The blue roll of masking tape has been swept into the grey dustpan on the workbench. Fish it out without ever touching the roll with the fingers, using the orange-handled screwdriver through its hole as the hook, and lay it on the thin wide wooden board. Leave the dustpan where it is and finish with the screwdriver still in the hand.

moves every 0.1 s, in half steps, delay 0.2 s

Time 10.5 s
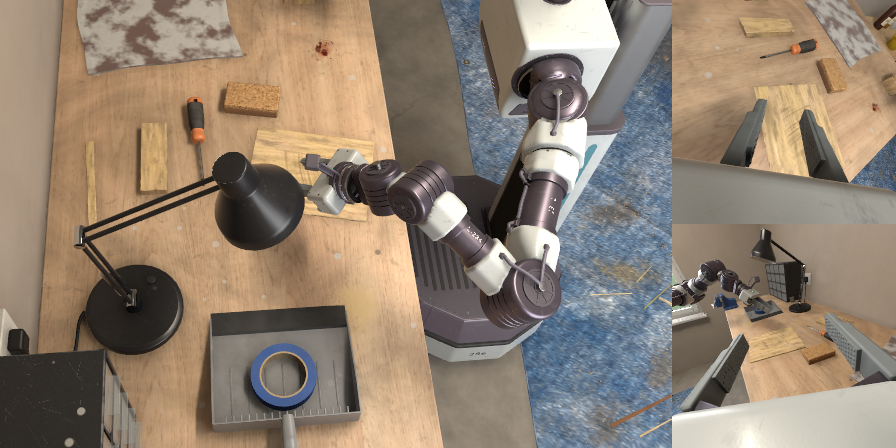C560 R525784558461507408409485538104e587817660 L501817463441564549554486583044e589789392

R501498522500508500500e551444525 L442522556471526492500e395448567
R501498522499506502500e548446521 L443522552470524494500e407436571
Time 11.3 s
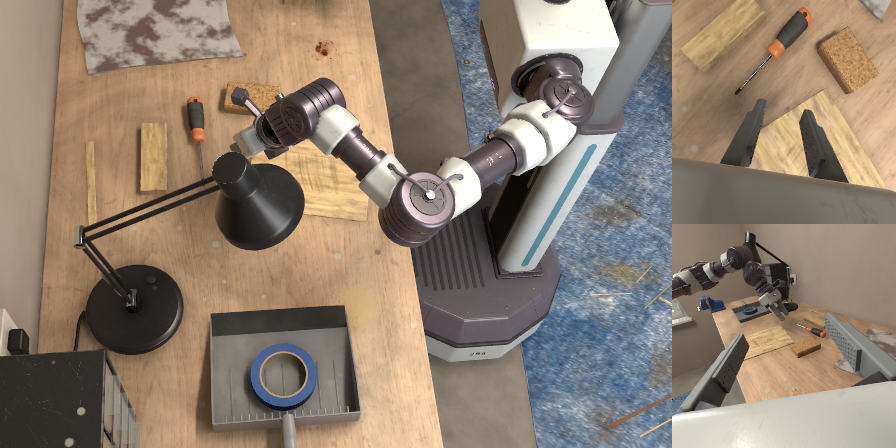C560 R524784567451507413413485547104e606798668 L478826485464586536580508560044e549772421

R502500513500506500500e520476503 L450510546467522503500
R502500513500504500500 L453510547466520505500
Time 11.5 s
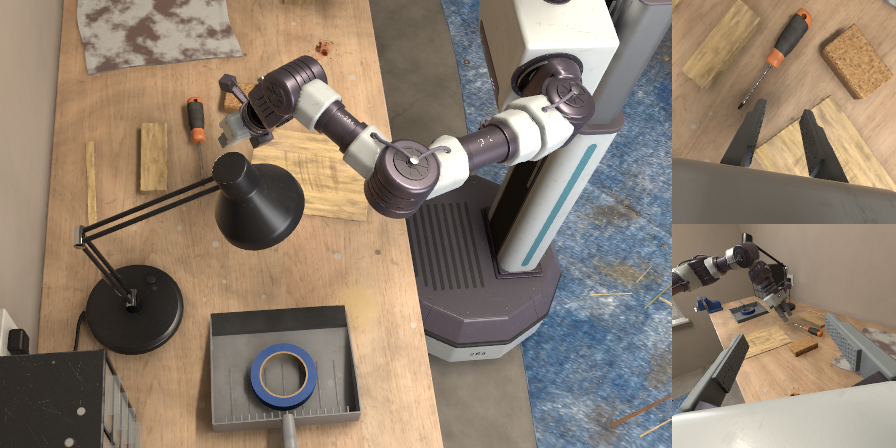C560 R524784569450507414414485549104e610794669 L472828489467590529584514553044e543766431

R502498513500504500500 L460508552466518507500e469470629
R502498511500504500500 L464506553468518507500e477472630
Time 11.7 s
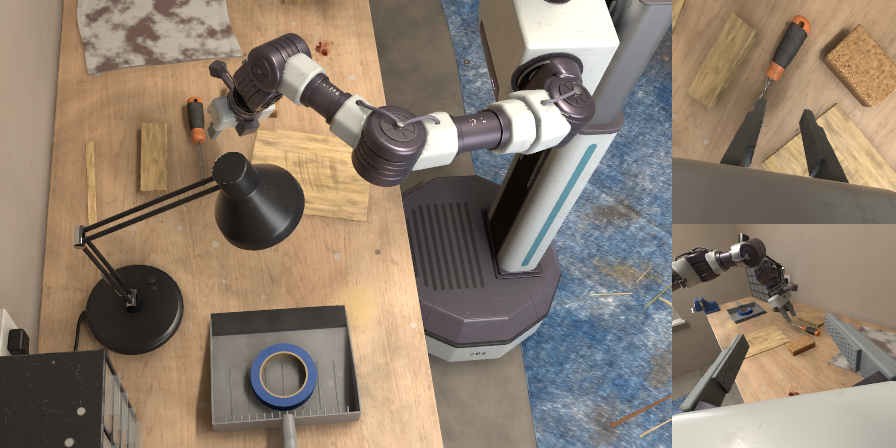C560 R524784570448507415415485551104e612791669 L467829494468593521588520544044e538761443

R504498508500504500500 L473504552468518507500
R504500506 L481504548472516507500
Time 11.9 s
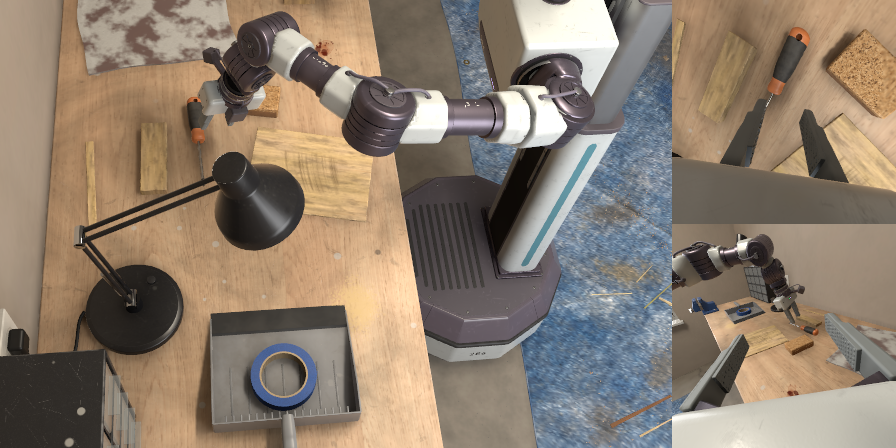C560 R524784572447507416416485552104e614791669 L462830500468594510590527534044e534757462

R501498503500502500500 L488502540476512506500
R502498501 L492500527483508507500
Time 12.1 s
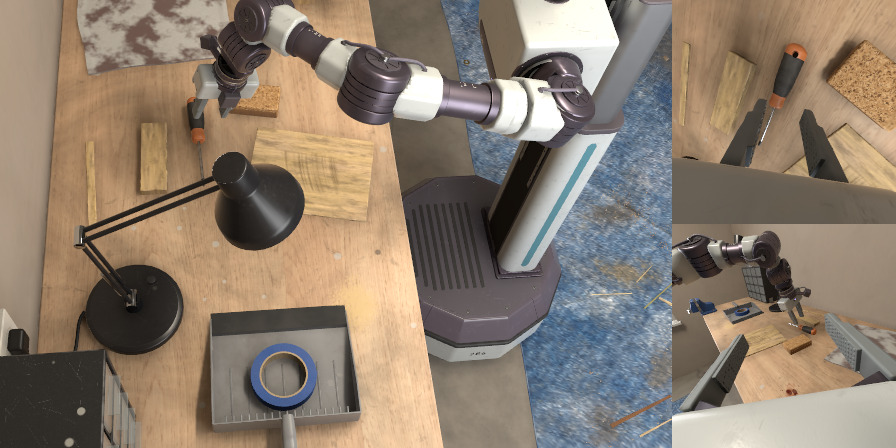C560 R524784573446507416416485553104e615791669 L460831504467594504591531527044e533756468

R503498499 L497500514490506505500
hold
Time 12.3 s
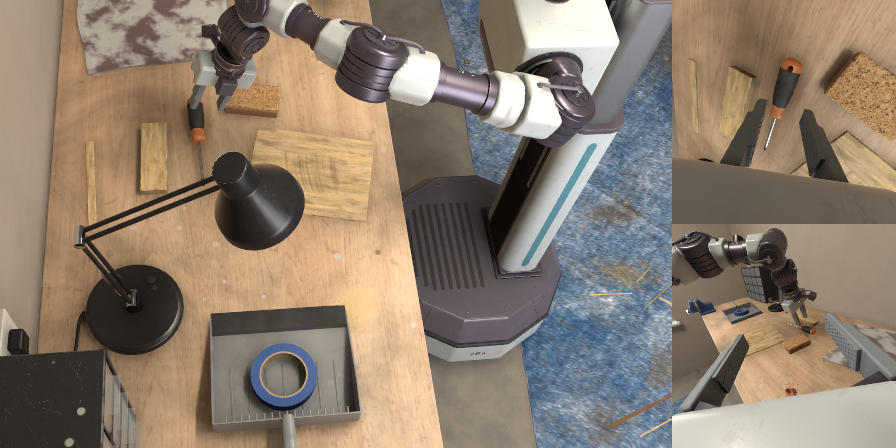C560 R524785574445507417417485553104e615791669 L458831509465594497592535520044e533756477

hold
hold
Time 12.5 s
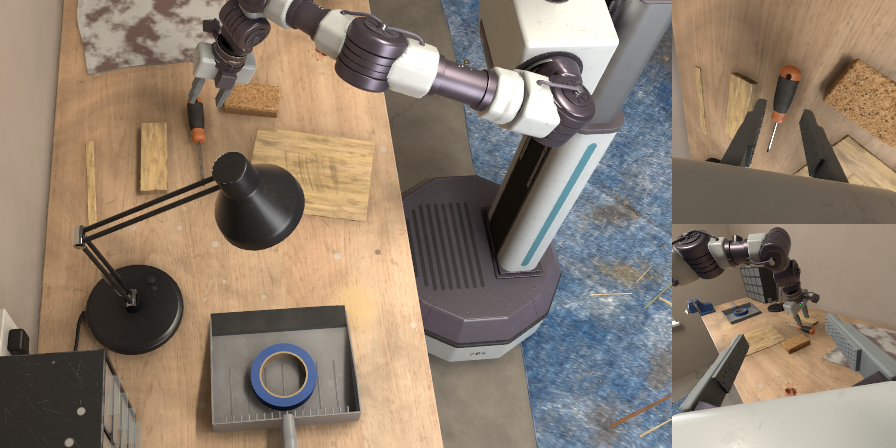C560 R524785574445507417417485554104e615791669 L457831511463593494591537516044e533756481

hold
hold
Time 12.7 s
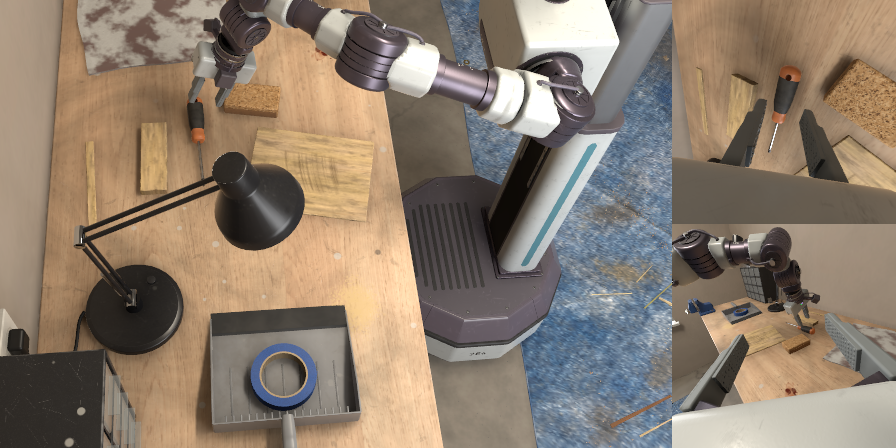C560 R524784574445507417417485554104e615791669 L457831511463593494591538515044e533756481

L504498499
L505498498
L506496496
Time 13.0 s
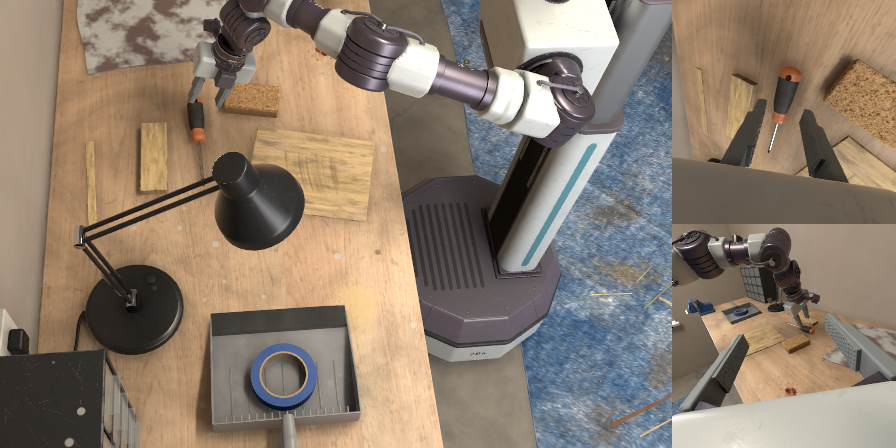C560 R524785574445507417417485554104e615792669 L457831511463593494591538516044e533756481

hold
L505498498
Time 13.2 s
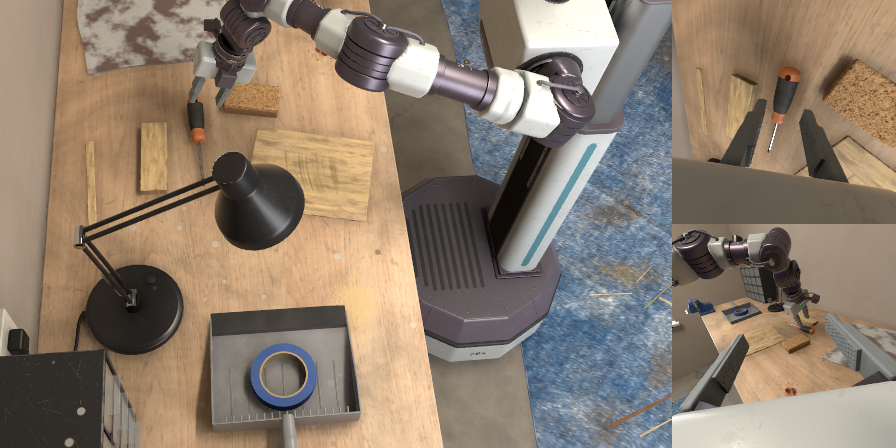C560 R524785574445507417417485554104e615792669 L458831511463593494591538516044e533756481

hold
hold
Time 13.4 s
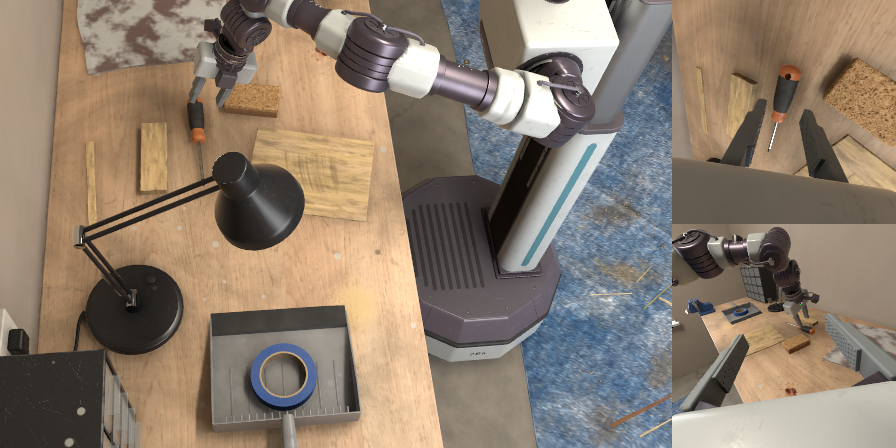C560 R524785574445507417417485554104e615791669 L458831511463593494591538516044e533756480

L503500499
L501504498
L499508497
L499510497
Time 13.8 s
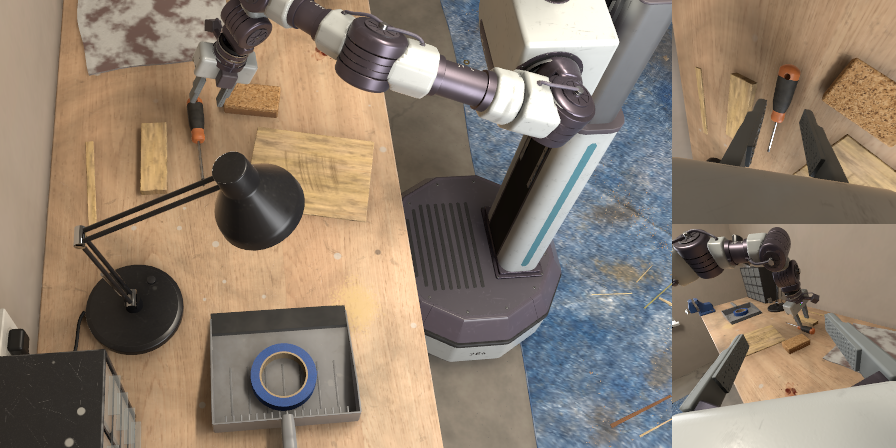C560 R524785574445507417417485554104e615791669 L458831511463593494591538516044e533756480

L498510499
L498510499
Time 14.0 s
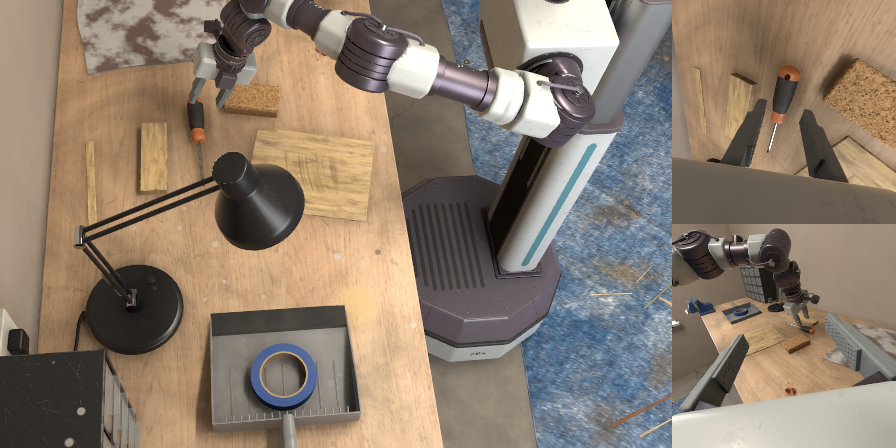C560 R524785574445507417417485554104e615791669 L457832511463593494591537516044e533757480

L499510497500498500500
L499510497
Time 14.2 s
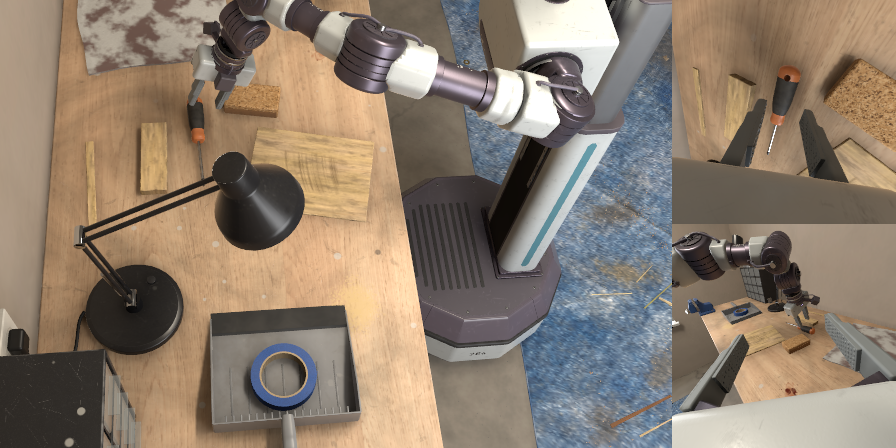C560 R524785574445507417417485554104e615791669 L457833511463593494591537516044e533758481

L499510497
L499510497
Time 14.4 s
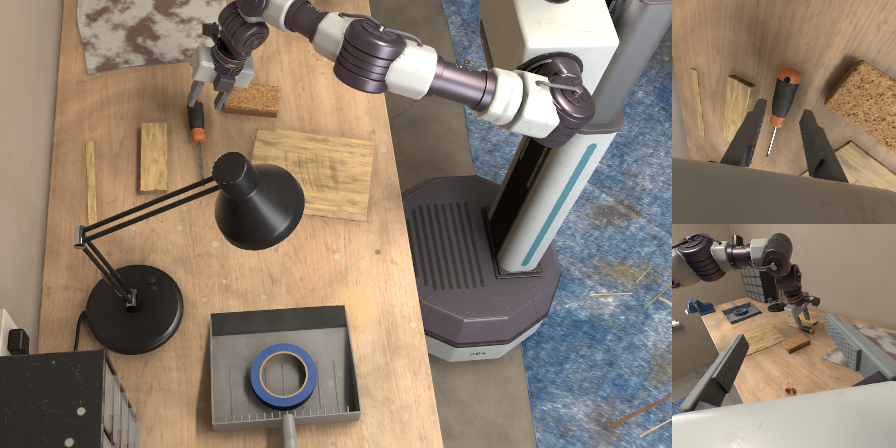C560 R524785574445507417417485554104e615791669 L457834511463593494591537516044e532758481

L499510497
L499510497
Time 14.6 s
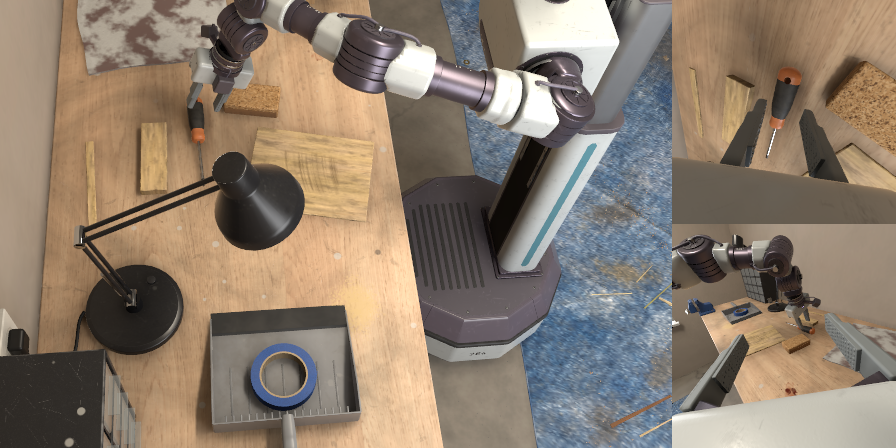C560 R524785574445507417417485554104e615792669 L456835511463593494591537516044e532759482

L499510497
L498510499
